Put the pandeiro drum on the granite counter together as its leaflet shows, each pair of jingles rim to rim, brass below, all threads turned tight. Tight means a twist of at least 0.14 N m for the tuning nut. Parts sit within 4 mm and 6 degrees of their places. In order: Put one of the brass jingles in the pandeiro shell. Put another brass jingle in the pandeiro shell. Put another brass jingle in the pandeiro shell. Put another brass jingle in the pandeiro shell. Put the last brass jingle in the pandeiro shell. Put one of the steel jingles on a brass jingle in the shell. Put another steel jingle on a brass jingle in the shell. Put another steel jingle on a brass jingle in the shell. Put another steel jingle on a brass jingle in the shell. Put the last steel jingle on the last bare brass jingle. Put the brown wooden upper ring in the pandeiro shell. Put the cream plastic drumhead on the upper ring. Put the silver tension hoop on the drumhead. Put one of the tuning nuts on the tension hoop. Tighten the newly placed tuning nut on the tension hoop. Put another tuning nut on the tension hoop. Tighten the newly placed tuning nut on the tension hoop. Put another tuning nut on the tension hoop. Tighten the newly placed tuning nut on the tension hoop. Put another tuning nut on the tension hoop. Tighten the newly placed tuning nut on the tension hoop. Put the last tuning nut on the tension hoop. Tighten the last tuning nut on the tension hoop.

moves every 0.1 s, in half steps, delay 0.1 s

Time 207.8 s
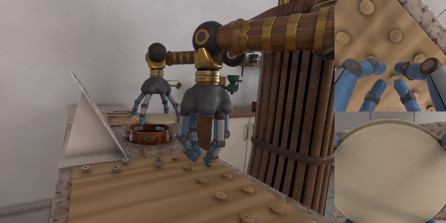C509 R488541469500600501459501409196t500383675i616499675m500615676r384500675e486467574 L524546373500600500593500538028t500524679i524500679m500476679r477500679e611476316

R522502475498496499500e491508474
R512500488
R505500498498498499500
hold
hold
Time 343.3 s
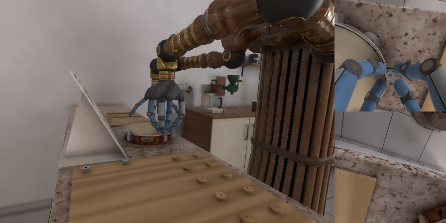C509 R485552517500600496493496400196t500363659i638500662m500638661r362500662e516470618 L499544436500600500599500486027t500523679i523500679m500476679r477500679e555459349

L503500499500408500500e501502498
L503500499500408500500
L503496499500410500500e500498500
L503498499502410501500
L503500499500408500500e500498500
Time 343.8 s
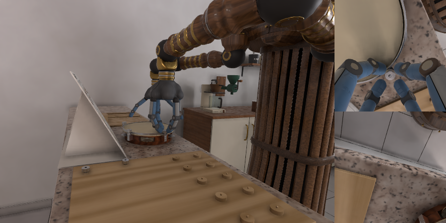C509 R485552517500600496493496400196t500363659i638500662m500638661r362500662e516470618 L499544436500600500573500568027t500523679i523500679m500476679r477500679e555459350

L503500499500408500500
L502498501499408502500
L503498499500408500500e500498500
L503498499500410500500
L501498498500440500500
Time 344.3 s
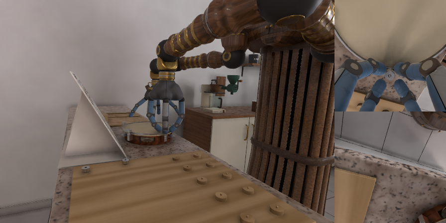C509 R485552517500600496494496400196t500363659i638500662m500638661r362500662e516470618 L499544436500600500492500600027t500523679i523500679m500476679r477500679e555458349

hold
L503500499500498500500
hold
Lt500499500i499500500m500502500r501500500
L503496499t500496500i496500500m500506499r505500500
Rm499494504 L501494498
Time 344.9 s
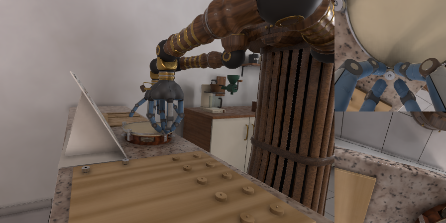C509 R485552517500600496494496400196t500363659i638500662m500638661r362500662e516470618 L499544436500600500475500597026t500522679i523500679m500477679r477500679e555458350

Lt500496500i495500500m500506500r505500500
Lt500496500i495500500m500505500r505500500
Lt500496500i495500500m500505500r505500500
Lt500496500i495500500m500505500r505500500
Lt500496500i495500500m500501500r506500500
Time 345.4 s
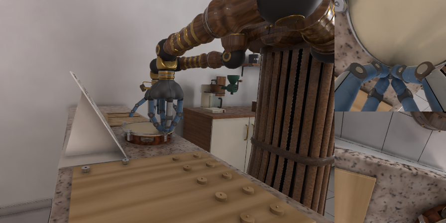C509 R485552517500600496494496400196t500363659i638500662m500638661r362500662e516470618 L499544436500600500475500597012t500516679i516500679m500485679r484500679e555458350

Rm500495504 Lt500495500i495500499r501500499
L503502499t500495500i500500499r500500499
L503506499t500495500
L503512499500512500500t500495500
Rm501493505 L503516499500528500500t500497498i495501498m500505498r505501498e497508501
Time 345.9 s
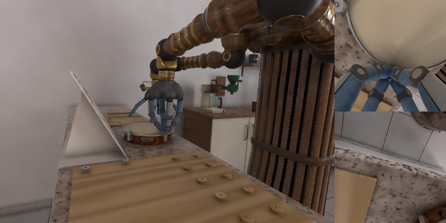C509 R485552517500600497494497400196t500363659i638500662m500639661r362500662e516470618 L499544436500600500476500597006t500510679i514499679m500485679r486499679e555458350

L503516497500554500500t500491494i484501492m500516491r515501492e497508503
L503516497500580500500t500485490i475501486m501526485r524501486e497508503
Rm501492505 L503516497500592500500t500483489i474501483m501527483r526501483e500508500
L503516499500596500500e499512502
L503516499500596500500e497516501
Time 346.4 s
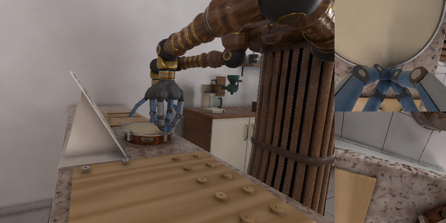C509 R485552517500600496493496400196t500363659i638500662m500639661r362500662e516470618 L499544436499600500541501591000t500508678i511499678m499488678r488500678e555457350

L501516498501596498500e498514499
L501516498500596500500e497508503
L503516499500594500500t500502501i502501501m501498501r498500501e497512503
L503516499500594500500t500495498i492501496m501508496r508500496e497514503
L503516499500596500500t500489493i483501489m501518489r517500489e500508500
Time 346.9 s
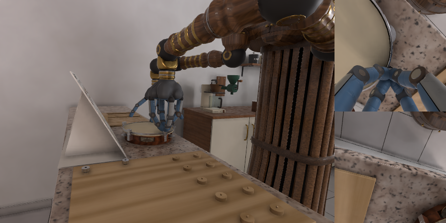C509 R485552517500600496493496400196t500363659i638500662m500638662r362500662e516470618 L499544436500600500597500523000t500508678i512499678m499488678r488500678e555458350

L503516499500596500500t500483489i475501483m501525483r525500483e499510502
L501516498500594500500e497512501
L501516498500594500500e497510501
L503516499500596500500e497512503
Rm500494505 L503516499500596500500r524500484e496514505
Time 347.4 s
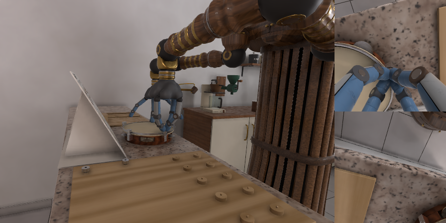C509 R485552517500600496493496400196t500363659i638500662m500638662r362500662e516470618 L499544436499600500578500437000t500508678i511499677m500489678r488500678e555458349

Rm500494504 L500516500500594500500e496508505
L502516501500594500500e497508503
L502516501500596500500e497514503
L502516501500596500500e497512503
L502516501502596501500e500508500
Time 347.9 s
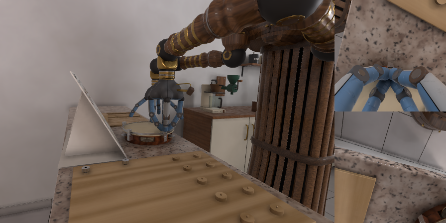C509 R485552517500600496493496400196t500363659i638500662m500638662r362500662e516470618 L499544436500600499498499400000t500508678i511499677m499489678r488500678e555458350

L502516501502596501500e500510500
L502516501500596500500e497516503
L502516501500596500500e497514503
L502516501500596500500e497512503
L502518501500580500500e499512502
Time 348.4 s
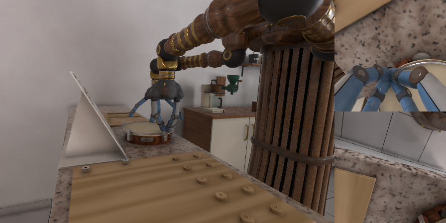C509 R485552517500600496493496400196t500363659i638500662m500638662r362500662e516470618 L499544435499600500420499440000t500508678i511498678m498488678r488500678e555458349

L502522501501558498500e497514501
L502524501501544498500e497514503
L504524502500540500500
L504524502500540500500
L504524502501540498500
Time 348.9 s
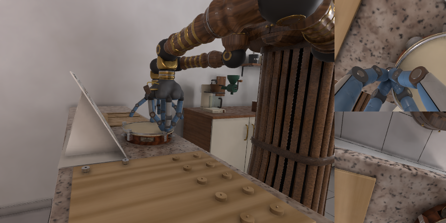C509 R485552517500600496493496400196t500363659i638500662m500638662r362500662e516470618 L498544436499600499401499486000t500508678i511495678m495488678r488501678e555458350

Rm500495504 L504524502501540498500
L504524502500540500500e497512503
L504524502500536500500e497510503
L504524502501530498500e497512503
L504524500501520498500
